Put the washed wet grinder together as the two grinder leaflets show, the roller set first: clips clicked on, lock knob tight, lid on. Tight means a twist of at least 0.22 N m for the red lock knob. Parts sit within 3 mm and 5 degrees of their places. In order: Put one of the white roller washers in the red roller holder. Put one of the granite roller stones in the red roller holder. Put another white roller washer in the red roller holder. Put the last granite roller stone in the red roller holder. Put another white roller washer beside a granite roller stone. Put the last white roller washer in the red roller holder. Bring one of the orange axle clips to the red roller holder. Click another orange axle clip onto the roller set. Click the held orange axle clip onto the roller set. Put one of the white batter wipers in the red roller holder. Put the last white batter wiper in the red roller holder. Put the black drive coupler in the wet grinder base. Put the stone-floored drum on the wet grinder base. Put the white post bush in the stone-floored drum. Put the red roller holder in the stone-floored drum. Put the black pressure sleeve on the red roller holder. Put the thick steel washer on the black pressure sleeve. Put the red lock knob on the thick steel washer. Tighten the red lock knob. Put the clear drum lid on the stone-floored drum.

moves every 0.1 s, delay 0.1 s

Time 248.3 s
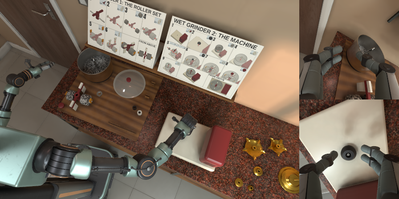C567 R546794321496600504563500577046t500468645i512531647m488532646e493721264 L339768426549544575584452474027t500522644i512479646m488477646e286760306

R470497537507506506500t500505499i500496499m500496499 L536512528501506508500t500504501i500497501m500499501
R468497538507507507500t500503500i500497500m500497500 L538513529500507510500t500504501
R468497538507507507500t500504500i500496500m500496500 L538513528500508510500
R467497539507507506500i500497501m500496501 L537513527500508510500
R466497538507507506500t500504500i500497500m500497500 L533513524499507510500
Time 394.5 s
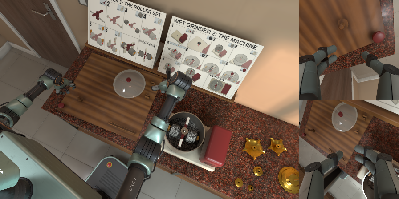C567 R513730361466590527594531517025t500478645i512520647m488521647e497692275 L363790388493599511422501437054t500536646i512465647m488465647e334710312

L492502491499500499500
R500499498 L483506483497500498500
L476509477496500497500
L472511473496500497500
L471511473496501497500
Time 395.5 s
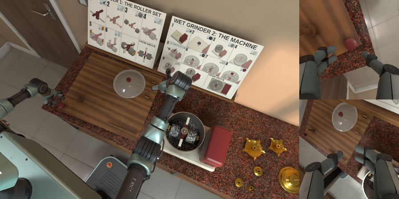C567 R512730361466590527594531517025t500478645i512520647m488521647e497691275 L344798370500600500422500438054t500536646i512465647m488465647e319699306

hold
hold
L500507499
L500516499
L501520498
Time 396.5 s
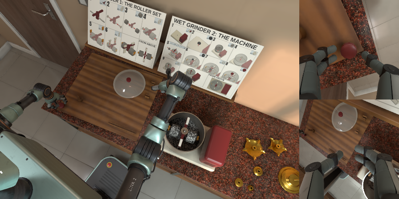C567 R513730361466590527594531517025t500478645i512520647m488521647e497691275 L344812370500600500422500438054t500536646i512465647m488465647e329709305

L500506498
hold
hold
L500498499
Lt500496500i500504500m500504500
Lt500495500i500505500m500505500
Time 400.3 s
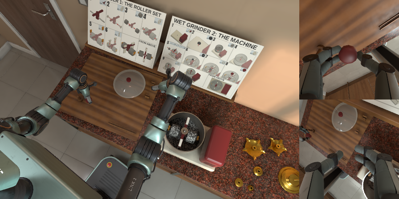C567 R513730361466590527594531517025t500478645i512520647m488521647e497692275 L404785370498598482556486419032t500524645i512475646m488474646e363721311

L545474509502472502500
L545473508502471503500
L544473507502471503500
L545472508502471502500
L544472507502472502500
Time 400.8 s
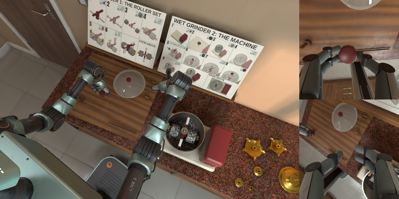C567 R513730361466590527594531517025t500478645i512520647m488521647e497692275 L429771375502599485591492459032t500524645i512475646m488474646e383720316

L542473506502472502500
L537476505502475502500
L532479504502479502500
L523484502502484501500i500517495m500522493
L516488501502489500500
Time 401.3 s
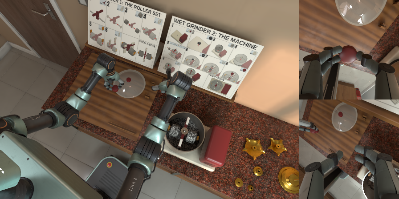C567 R513730361466590527594531517025t500478645i512520647m488521647e496692275 L450759379504599490600497504031t500524645i512478646m488474646e401713320

L507494500501494500500
L501497500
hold
hold
hold
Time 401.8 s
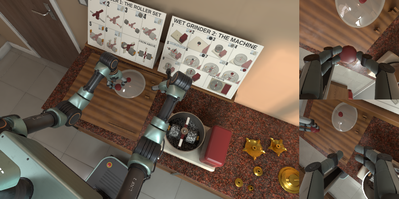C567 R513730361466590527594531517025t500478645i512520647m488521647e496692275 L453757380504600492599497512031t500524645i512478646m488474646e404712320

hold
hold
L499499498
hold
L499499499
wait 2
B500500497
B500500490
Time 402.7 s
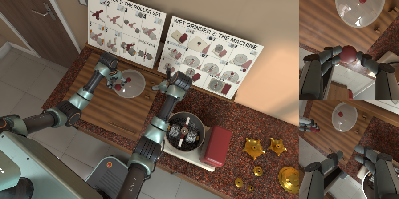C567 R513730361466590527594531517025t500478645i512520647m488521647e496692275 L452757380504600492599497512031t500524645i512478646m488474646e404712320

B500499478
B500499466
B499499456
B499499448
B499498440
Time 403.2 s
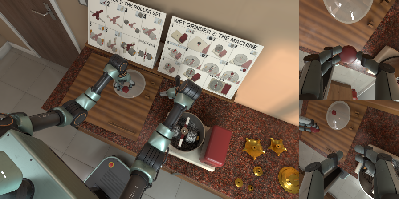C567 R525730350469590531595531507025t500478645i512520647m488521647e501692266 L467757375504600491600497502031t500524645i512478646m488474646e413712320

B499498432
B499498427
B500498425
B500498423
B499498423
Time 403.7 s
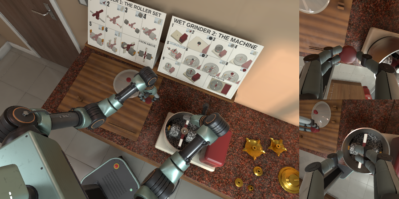C567 R553730316478590538594531482025t500478645i512520647m488521647e507692241 L503757355501600491597497476031t500524645i512478646m488474646e437712316

B499498425
B499498428
B499498434
B499499442
B499499450
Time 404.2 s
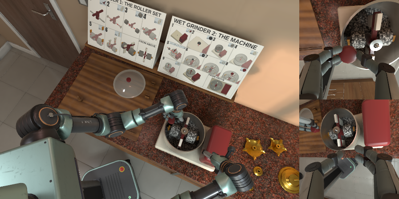C567 R571730274489590543585531458025t500478645i512520647m488521647e507692214 L534757325498600491587497450031t500524645i512478646m488474646e459712306

B499499460
B500499471
B500500483
hold
hold
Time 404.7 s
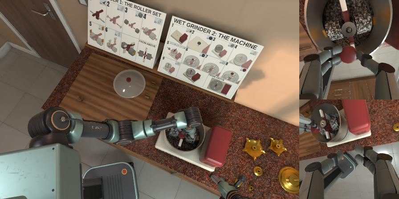C567 R576730251495590544578531446025t500478645i512520647m488521647e504692202 L546757307497600491579497439031t500524645i512478646m488474646e469712298

L498499501500499500500 B500500500
L500499500501495500500
L501499498502491499500
L503498498503487499500
L503499499504485500500
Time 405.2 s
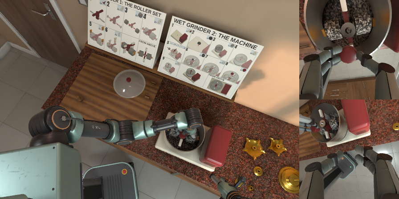C567 R575730251495590544578531446025t500478645i512520647m488521647e503692201 L546757307498600492583497444031t500524645i512478646m488474646e469712298

L503500500504485499500
L503501501504486499500
L502501501503490500500
L501500500502493500500
L500500500501496500500
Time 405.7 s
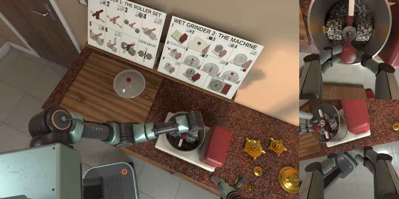C567 R575730251495590544578531446025t500478645i512520647m488521647e503692201 L548758307500600499594500467031t500524645i512478646m488474646e470711295

L499499500
hold
hold
hold
L499500501t500476491m500523492
L500501503
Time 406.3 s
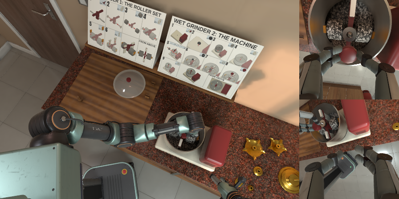C567 R575730251495590544578531446025t500478645i512520647m488521647e503692201 L549758308500600500596500470031t500524645i512478646m488474646e471711295

L501501505
L501500505
L500500504
L500500504
L501500504500499499500
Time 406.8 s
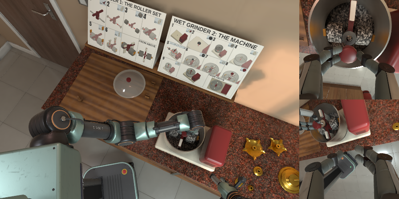C567 R576730251495590544578531446025t500478645i512520647m488521647e503692201 L550759310500600500595500470031t500524645i512478646m488474646e471710297

L501501504
L500501504
L500501504
L501501505
L501501505
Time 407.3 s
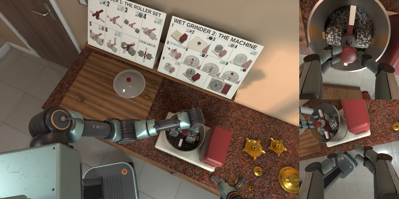C567 R575730251495590544578531446025t500478645i512520647m488521647e503692201 L551760313500600500596500471031t500524645i512478646m488474646e472710299

L500500504
L500500503
L500501503
L500502503
L500503502
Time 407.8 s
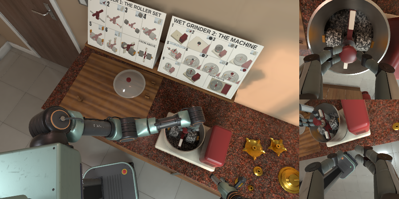C567 R575730251495590544578531446025t500478645i512520647m488521647e503692201 L551762315500600500596500471031t500524645i512478646m488474646e473709301

L499504501
L499504500
L499504499
L499504499
L498504499
